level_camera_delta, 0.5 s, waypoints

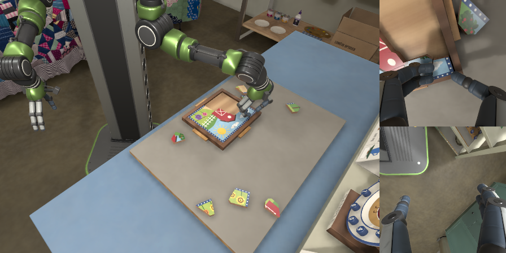R -522 701 632, 3 97 -24, 8 -24 -97, 126, tips 0 -75 146, 12 74 147, -12 74 147. L 272 655 642, 0 100 0, 94 0 35, 28, tips 0 23 129, 12 -23 131, -12 -23 131. Base. Camera 1496, 4 76 65, 100 -5 0

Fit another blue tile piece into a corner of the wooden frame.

R500500500500500500500i500500500m500500500 L499502498500501500485t500492497i500507497m500506497 B500500500
